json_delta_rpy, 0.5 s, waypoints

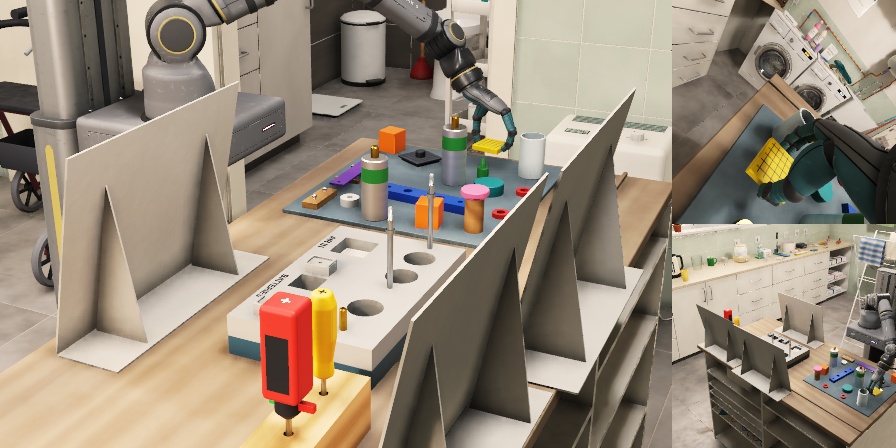R 545 342 60, 0 1 -100, 98 -18 0, 50, tips 13 8 104, 17 70 105, 3 70 105. Base. Camera 1144 -1468 689, -43 82 -39, 89 46 -1

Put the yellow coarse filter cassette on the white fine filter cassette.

{"arm": {"position": {"x": 2.7, "y": -73.1, "z": 107.1}, "rotation": {"roll": 0.1, "pitch": 0.1, "yaw": -10.8}, "grip": 0.44, "thumb": {"thumb_x": 0.8, "thumb_y": 17.2, "thumb_z": -2.0}, "index": {"index_x": 0.1, "index_y": -11.5, "index_z": -0.9}, "middle": {"middle_x": 0.2, "middle_y": -6.7, "middle_z": -1.0}}, "base": {"forward": 0.1, "left": 0.1, "turn_left": 0.0}}
